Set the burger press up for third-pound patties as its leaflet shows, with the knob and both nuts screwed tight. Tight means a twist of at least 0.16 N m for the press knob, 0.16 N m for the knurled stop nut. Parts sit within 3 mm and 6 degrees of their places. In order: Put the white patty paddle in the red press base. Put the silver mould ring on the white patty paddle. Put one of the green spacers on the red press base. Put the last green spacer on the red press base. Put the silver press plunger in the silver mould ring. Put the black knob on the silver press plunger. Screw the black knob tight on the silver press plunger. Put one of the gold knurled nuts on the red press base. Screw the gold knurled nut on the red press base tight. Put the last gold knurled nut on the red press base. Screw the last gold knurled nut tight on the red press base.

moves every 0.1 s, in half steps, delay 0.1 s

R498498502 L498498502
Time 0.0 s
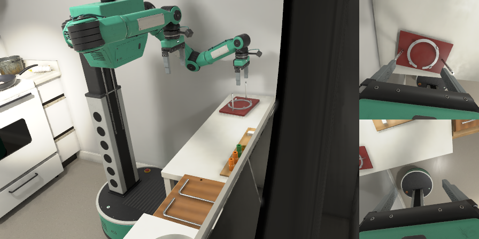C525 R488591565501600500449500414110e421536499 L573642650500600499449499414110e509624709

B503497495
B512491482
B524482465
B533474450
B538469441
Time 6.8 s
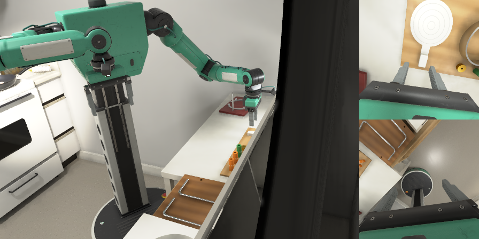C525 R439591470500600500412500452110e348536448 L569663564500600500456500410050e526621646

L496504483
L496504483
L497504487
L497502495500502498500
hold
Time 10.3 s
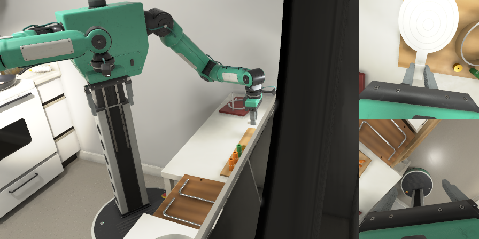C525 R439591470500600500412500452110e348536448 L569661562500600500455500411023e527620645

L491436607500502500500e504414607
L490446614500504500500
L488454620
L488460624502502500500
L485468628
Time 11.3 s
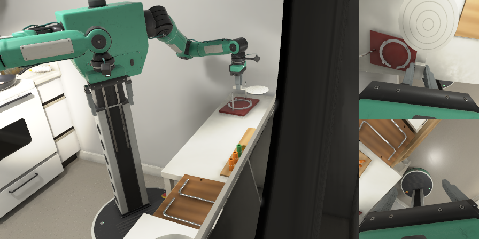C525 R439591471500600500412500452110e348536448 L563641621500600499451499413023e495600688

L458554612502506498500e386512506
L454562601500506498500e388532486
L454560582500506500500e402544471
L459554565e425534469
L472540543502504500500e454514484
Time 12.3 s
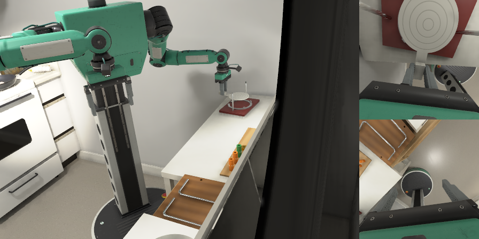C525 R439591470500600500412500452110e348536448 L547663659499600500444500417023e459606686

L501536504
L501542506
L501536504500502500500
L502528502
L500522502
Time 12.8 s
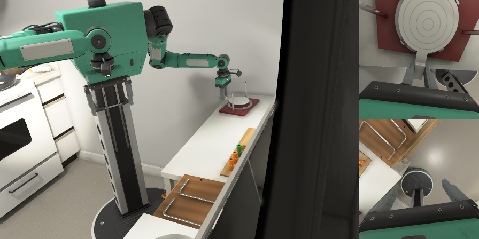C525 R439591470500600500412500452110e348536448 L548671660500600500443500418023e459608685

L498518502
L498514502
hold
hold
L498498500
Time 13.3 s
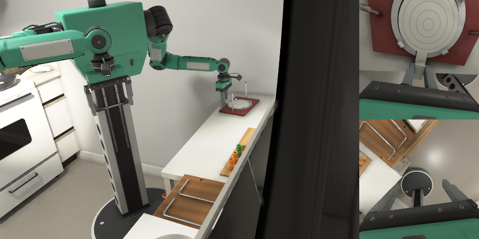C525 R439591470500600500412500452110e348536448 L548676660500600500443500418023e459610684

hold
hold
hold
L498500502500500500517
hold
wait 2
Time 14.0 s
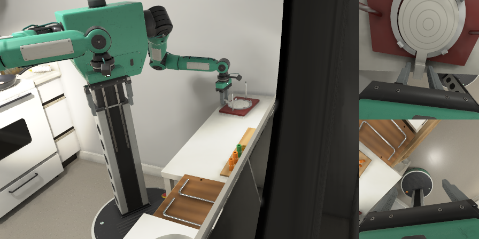C525 R439591470500600500412500452110e348536448 L548676660500600500443500418040e459610684

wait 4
L500498502
hold
hold
hold
L498476498
L499446494500504500500
L503416476500512498500
L505400456500522500500
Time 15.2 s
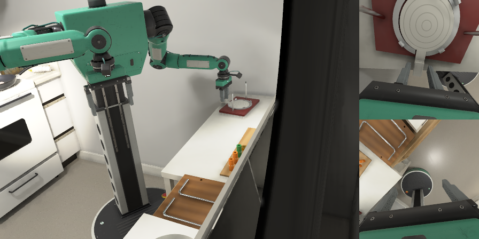C525 R439591470500600500412500452110e348536448 L548671660500600500442500419040e459608685

L507402428500536500500
L510416404500548500484
L514436388500554502500
L515452381498558502500e605496498
L515466374498560502500e614500486
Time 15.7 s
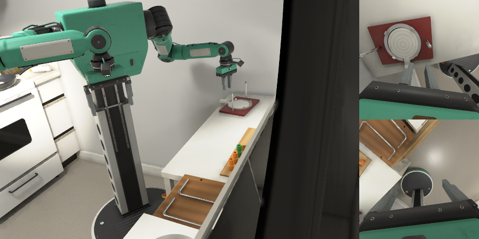C525 R439591470500600500412500452110e348536448 L551647639500600501417501444024e474601691

L511478371500560500500e624498476
L511490371500560500500
L512500370498560502500
L512508370498560502500
L509514371498560502500
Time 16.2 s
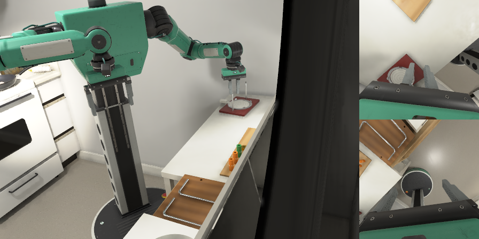C525 R439591470500600500412500452110e348536448 L555643603500600500400500498024e508600683

L510520369498558500500
L509522371498556500500
L509520383498552502500
L508520397498548502500
L507522401496544499500e554510409
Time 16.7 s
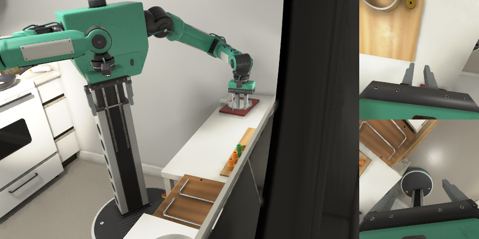C525 R439591470500600499412500452110e348536448 L558648569500600501413499549024e541594661

L507522399496544499500
L508524395498546500500
L506528387498550502500
L506530377498556502500
L507532373498556500500
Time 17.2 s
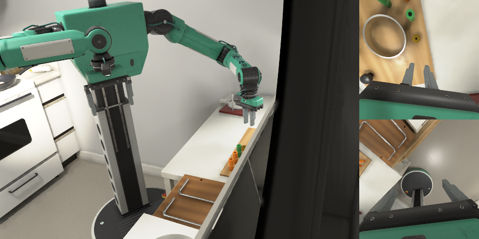C525 R439591471500600499412500452110e348536448 L560655541499600501442499582024e550603634

L507532375498556500500
L505526391498548500500
L503520411496540499500
L501514437496528499500
L500510461498518500500
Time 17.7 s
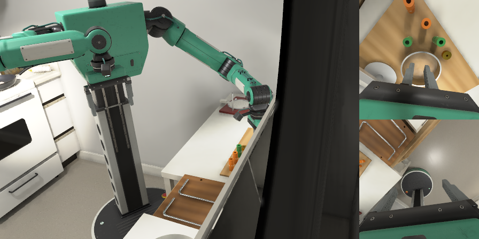C525 R439591470500600500412500452110e348536448 L562663511499600501486499599024e549610603

L500504482
hold
hold
hold
L506512491499500496500
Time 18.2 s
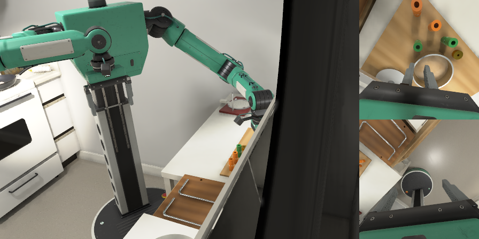C525 R439591470501600500412500452110e348536448 L563665505499600500494500600024e549610598

L518526483497500495500
L525534487
L528532494500500502500
L519526498
L506516499500500500500
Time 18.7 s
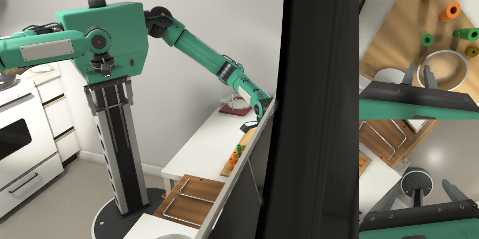C525 R439591470500600500412500452110e348536448 L569673502500600499494501600024e547611594

L500506500
L500500502
hold
L498498502500500500476
hold
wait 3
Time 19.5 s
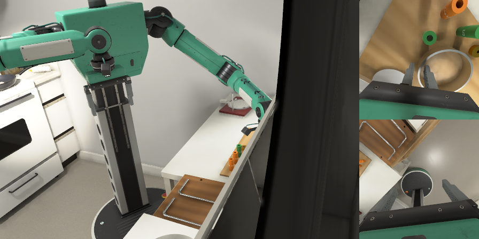C525 R439591470500600500412500452110e348536448 L569674502500600500494500600024e547611593

hold
hold
hold
L500496502500500498500
L502486502497502493500
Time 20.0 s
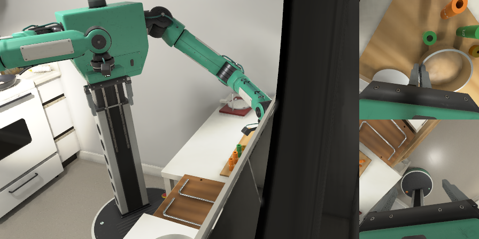C525 R439591470500600500412500452110e348536448 L569674502500600500494500600004e547611593

L504472501494502489500
L502458500493500486500
L500450500495500487500
L500456500496500489500
L498470498
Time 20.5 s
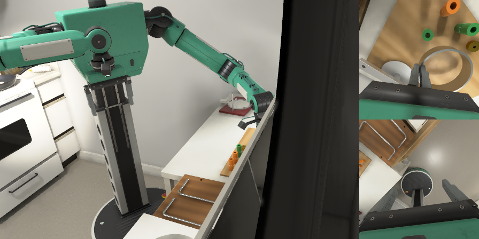C525 R439591471500600500412500452110e348536448 L570665502511599494495506600004e549610598

L498486500498500498500
hold
L498496502
hold
hold
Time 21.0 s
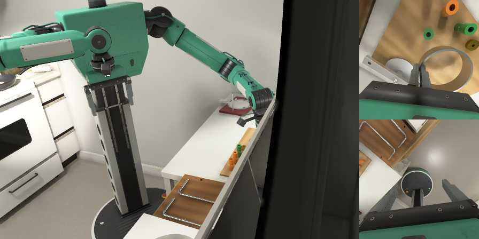C525 R439591470500600500412500452110e348536448 L570663502513599493495507600004e550609598

hold
L501488523502496500500
L504480550502492502500
L509480584499488504500
L515482612499484504500e510480598
L520486627501480504500
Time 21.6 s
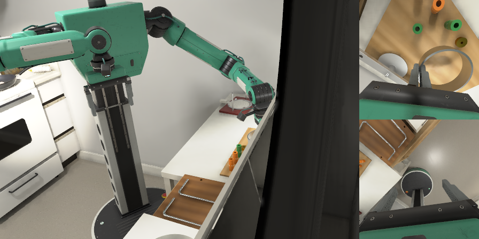C525 R439591470501600500412500452110e348536448 L571660512512599494489507599004e552606608

L522490627501480506500
L526490628501478506500
L528492627501478504500
L530494627501478504500
L530494625501476504500
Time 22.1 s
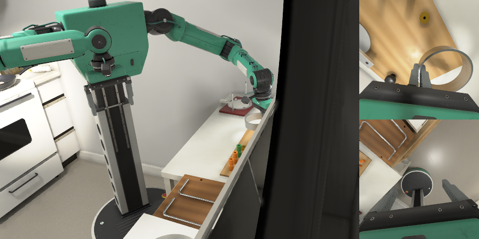C525 R439591471500600500412500452110e348536448 L578658546508600495470507595004e555591639

L527494612501478504500e516378559
L524494599502482502500e524352530
L519494590502484502500e534324485
L516496587502482502500e529332459
L520494588502480502500e516368454
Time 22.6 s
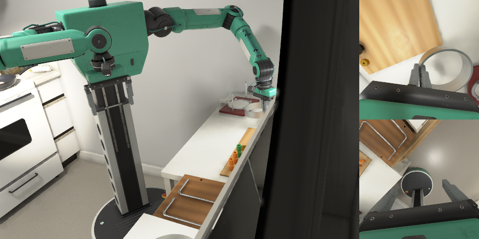C525 R439591471500600500412500452110e348536448 L586658575505600497452505588004e561552651

L516496596502480502500
L516498614502476502500
L513502628502468502500
L504504632502464502500
L488510630502462502500
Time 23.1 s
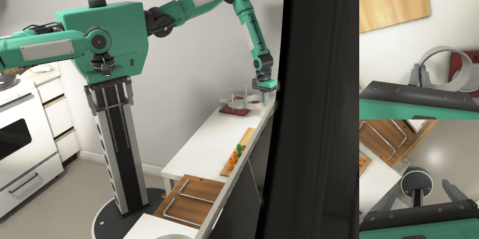C525 R439591471500600500412500452110e348536448 L591659603504600498433504574004e561524643

L475512626502460502500
L465512613501458504500
L463512596503462505500
L466510572503470503500
L473506547502480502500e499504504
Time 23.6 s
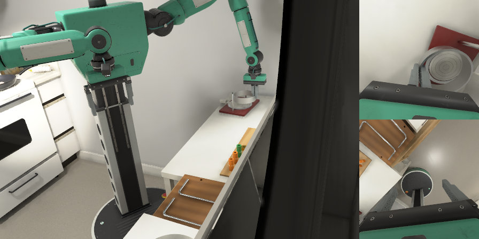C525 R439591471500600500412500452110e348536448 L585663635501600500410501544004e558520649

L482502527500488502500
hold
hold
hold
L496512501
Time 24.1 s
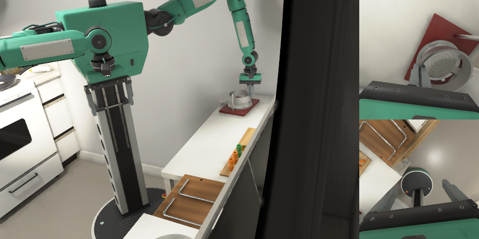C525 R439591470500600500412500452110e348536448 L582665642500600500406500534004e557520650

L496526501
L496528499
L498522500
L498516502
L498510502
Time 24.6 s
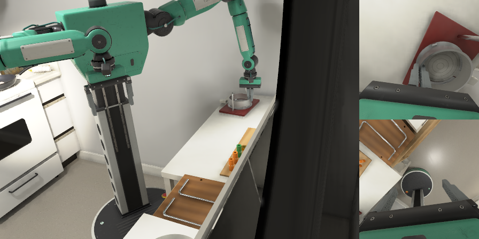C525 R439591471500600500412500452110e348536448 L582671641500600500406500534004e559526650

L496506501
hold
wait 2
L498498502
hold
hold
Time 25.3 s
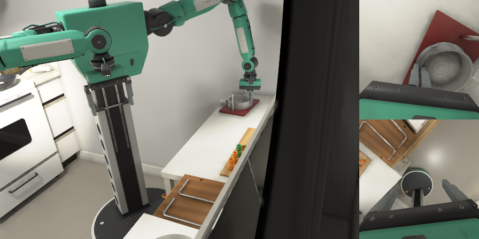C525 R439591471500600500412500452110e348536448 L581672642500600500406500534004e559527650

hold
L498496502
hold
hold
hold
L498498502500500500516
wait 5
L498478500
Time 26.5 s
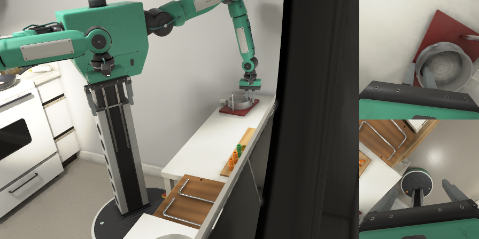C525 R439591471500600500412500452110e348536448 L581673642500600500406500534020e559527650

L498458498
L503448484500504498500
L513450466500508498500
L531468433500518500500
L545488403500526502500e514516481
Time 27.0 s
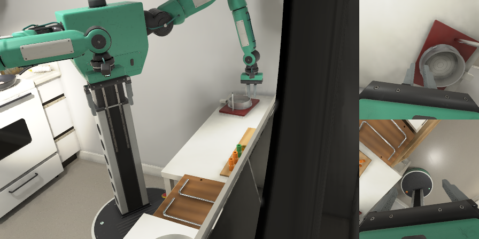C525 R439591471500600500412500452110e348536448 L583663638501600500407501537020e558519648

L551498388500530502500e518536483
L547500385500532500520
L533500382500534500500
L518498379500538500500
L498498375498542500500
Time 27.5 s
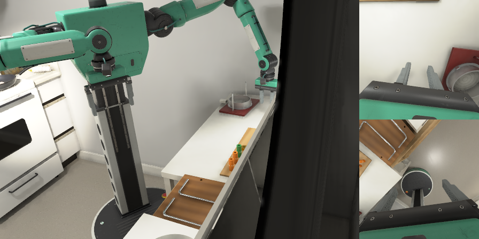C525 R439591470500600500412500452110e348536448 L596662605499600501424499565040e561528646

L483498378498542500500
L466498380498544500500
L453498384498546498500
L445496384498548498500
L441492385500546500500
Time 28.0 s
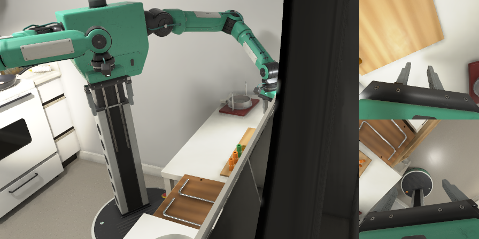C525 R439591471500600500412500452110e348536448 L588662572500600500457500590040e559563652

L438490387500548500500
L436488388500548500500
L436486390500548500500
L434484390498548500500
L435484392498548500500
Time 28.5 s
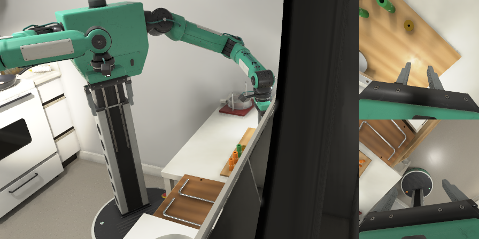C525 R439591470500600500412500452110e348536448 L572659541500600500502500600040e557591635

L436488390500546500500
L440496391500542500500
L443504394500538502500
L452508410500532500500
L462508428498524500500
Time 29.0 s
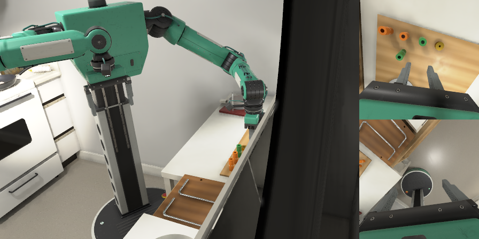C525 R439591470500600500412500452110e348536448 L556658511499600501541500591040e554603607

L474506451498516500500
L484504472498508500500
L492502488
hold
L500498502500500500500
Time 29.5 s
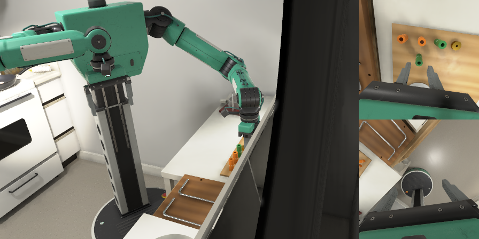C525 R439591470501600500412500452110e348536448 L551660502500600500550500586040e551606595

hold
L498500502
L495510503
L493522503
L495530503
L495532503
L496526501
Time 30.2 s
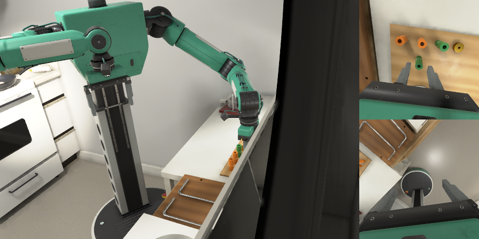C525 R439591470501600500412500452110e348536448 L551664502500600500550500586040e550608596

L498514502
L500506502
hold
hold
L498498502500500500460
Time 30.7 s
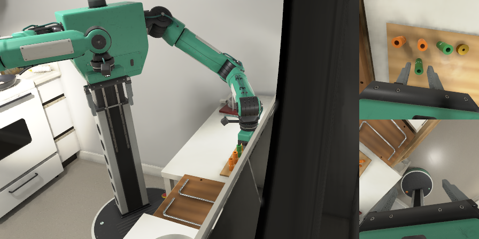C525 R439591470501600500412500452110e348536448 L551668502500600500550500586040e549609596

hold
hold
hold
L498494502
L498482502
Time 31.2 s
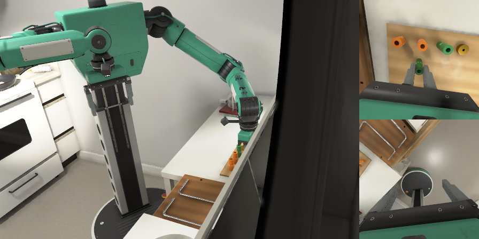C525 R439591470501600500412500452110e348536448 L551668502500600500550500586019e549609596

L500466502
L500456500
L498454500
L498464502
L500474502
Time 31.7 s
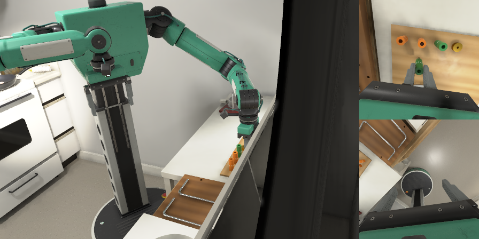C525 R439591470500600500412500452110e348536448 L551660502500600500550500586019e551607596

hold
hold
L498498502
hold
L497494503500498500500
L497478512500490500500
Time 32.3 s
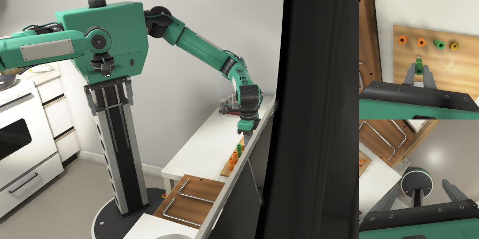C525 R439591470500600500412500452110e348536448 L551657502500600500550500586019e552606596

L497462524500480500500
L494456546500458500500
L495458569500438498500
L495462581500428498500
L494468583500424500500e497500571
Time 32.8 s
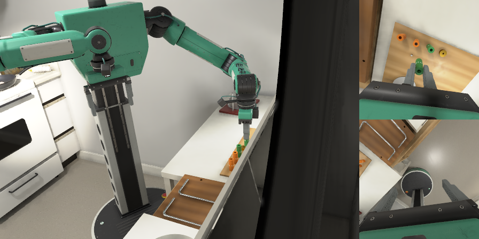C525 R439591470501600500412500452110e348536448 L550649511500600500522500598019e553604605

L495474581500424500500
L497476581502424500500
L499476582502424500500
L499478582500422500500
L499480582500422500500e490482574
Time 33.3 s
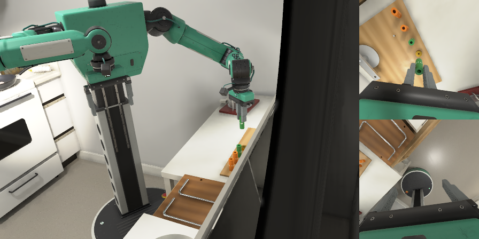C525 R439591470501600500412500452110e348536448 L550642531501600500458500591019e553601626

L501482582502424500500e486480573
L501482580502424500500e484476572
L502482578500424500500e484468574
L499484580500424500500e489446578
L499486580502424498500
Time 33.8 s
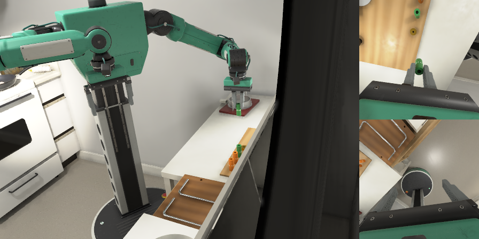C525 R439591471501600500412500452110e348536448 L550637555500600499406500533019e549593648

L502486578502422498500
L502488578500422500500
L501488580500422500500e438516562
L499490580502424500500e444496562
L502492578502424498500e441500555
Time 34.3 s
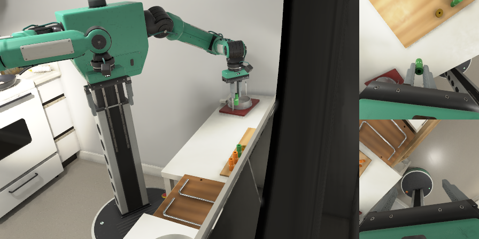C525 R439591470500600500412500452110e348536448 L551634574500600499405500468019e537591668

L502494576500424498500e429522546
L502498576500424500500e421538536
L501500574500424500500e427520535
L502502574502422500500e435502537
L503504572502424498500e433512528
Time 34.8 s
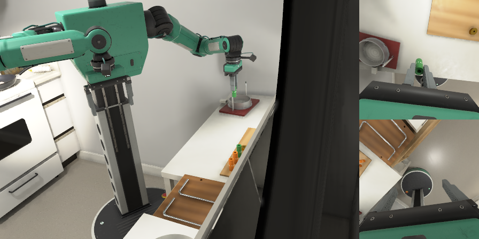C525 R439591471500600500412500452110e348536448 L553632597500600499457500410019e516596682

L503508572500424498500e425528517
L503512572500424498500
L501514570500426500500
L502514568500428500500
L502512558502438498500
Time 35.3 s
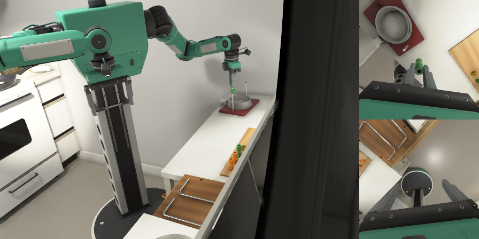C525 R439591471500600500412500452110e348536448 L554635615500600500520500402019e496602686

L502510546502452498500
L502508531500466500500
L500504520500480500500
hold
L497498503500498500500
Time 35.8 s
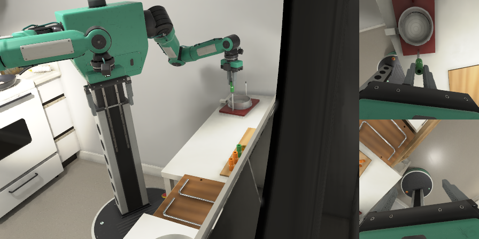C525 R439591470500600500412500452110e348536448 L555638628500600500563500422019e486607685

hold
hold
L498500502
L499504504500500498500
L499508504
L497508503
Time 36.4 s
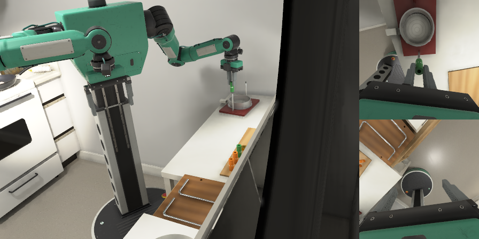C525 R439591470500600500412500452110e348536448 L555639629500600500565500424019e485608685

L498508502
L498510502
L498510502
L498510502
L498510502
